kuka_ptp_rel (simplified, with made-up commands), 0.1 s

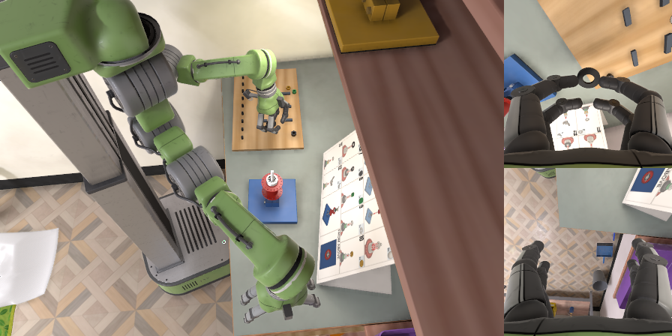R joints 75 -8 87 37 110 159 46, 191 -622 263, 0 0 -100, 98 -18 0, 126, tips 18 -74 147, 18 74 147, -18 74 147, -18 -74 147. L joints -37 -15 53 69 42 -118 -65, 429 -76 111, 13 -16 -98, 78 62 1, 26, tips 18 21 131, 18 -20 131, -18 -15 129, -18 16 129. Torso joints 788. Base. Camera 110 -768 1062, 16 51 -85, 92 -38 -5

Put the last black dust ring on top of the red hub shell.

L: PTP_REL {A1 -3.01, A2 1.63, A3 1.99, A4 -2.02, A5 0.83, A6 -2.38, A7 4.33}
L: GRIP(10.9)
